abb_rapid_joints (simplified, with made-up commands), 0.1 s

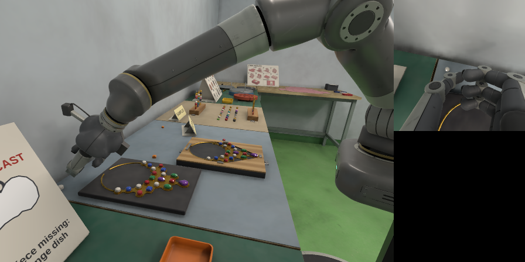R joints -62 53 -36 75 16 25 84, 733 491 850, 62 19 -76, 44 -88 14, 0, tips 0 0 176, 30 14 133, 0 15 132, -30 14 132. Torso joints 624. Base. Camera 217 747 1134, 50 -80 -33, -84 -54 5
MoveAbsJ [-62.2,53.1,-35.8,74.9,16.3,25.3,83.8], v10, fine, tool0;
g_MoveTo 0.0;
Set_thumb [0.0,-0.3,175.8];
Set_index [30.3,13.8,132.7];
Set_middle [0.0,14.6,132.1];
Set_ring [-30.3,14.2,132.4];
Set_torso [623.7];
Set_base [0.0,0.0,0.0];

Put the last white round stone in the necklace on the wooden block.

MoveAbsJ [-62.5,53.9,-36.2,73.6,16.1,26.1,84.3], v60, fine, tool0;
Set_thumb [0.0,-0.8,175.9];
Set_index [30.3,14.0,132.6];
Set_middle [0.0,14.8,132.0];
Set_ring [-30.3,14.3,132.3];
